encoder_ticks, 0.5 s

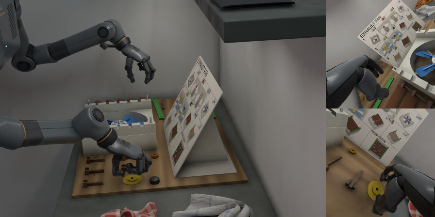R joints 6 50 -56 108 -5 -54 76, 464 -191 31, 0 1 -100, 100 -5 -1, 24, tips 17 18 108, 26 74 109, 6 44 75, -13 41 66. L joints -4 30 -1 118 38 -72 -10, 515 310 176, 3 1 -100, -92 40 -3, 43, tips 17 -17 124, 26 -77 125, 6 -77 124, -13 -40 67. Torso joints 789. Base. Camera 496 -1497 741, 5 93 -36, 100 -8 -5
2120,2618,1414,3277,1996,1431,2911,24,17,18,108,26,74,109,6,44,75,-13,41,66,2005,2394,2042,3387,2479,1231,1937,43,17,-17,124,26,-77,125,6,-77,124,-13,-40,67,789,0,0,2048

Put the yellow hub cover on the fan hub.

2120,2597,1406,3241,1979,1444,2913,23,17,21,108,26,72,109,6,44,75,-13,41,67,2005,2394,2042,3387,2479,1231,1937,44,16,-17,123,26,-77,124,6,-77,124,-13,-40,67,789,0,0,2048
